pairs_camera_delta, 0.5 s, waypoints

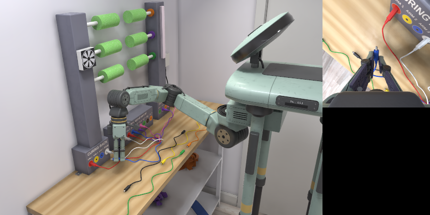R -176 204 1195, -2 98 21, -18 -21 96, 11. Base. Camera 753, -3 -92 -40

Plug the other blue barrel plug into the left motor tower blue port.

position x=-22 y=-15 z=+47 rotation rx=-7.4 ry=+28.7 rz=+10.7 grip=-11 | base forward=+0 left=+0 turn_left=+0.0
